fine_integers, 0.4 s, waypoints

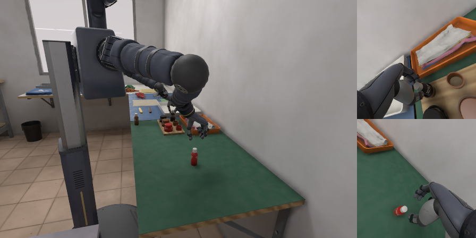R 390 -288 155, 0 0 -100, 99 -11 0, 44, tips 15 18 124, 23 76 125, 6 77 126, -10 40 66, -21 39 60. L 600 293 98, 5 3 -100, -99 12 -5, 19, tips 15 -26 124, 24 -62 126, 6 -59 125, -10 -43 56, -22 -42 51. Base. Camera -120 -930 522, 51 80 -33, 85 -53 3
39010,-28771,15544,23414,20913,-50,4383,1472,1764,12443,2329,7639,12525,641,7655,12553,-979,4027,6578,-2141,3914,6003,60033,29292,9761,-20443,23048,-153,1936,1533,-2583,12437,2419,-6156,12576,563,-5883,12523,-1008,-4343,5573,-2181,-4214,5115,0,0,0

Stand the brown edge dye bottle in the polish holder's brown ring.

39007,-28778,15558,23413,20909,-48,4405,1452,1673,12464,2327,7660,12527,644,7701,12499,-1015,4027,6571,-2115,3918,6017,60042,29309,10525,-20446,23042,-157,4384,1537,-1742,12441,2419,-7656,12576,563,-7583,12523,-994,-4088,6248,-2150,-3971,5530,0,0,0
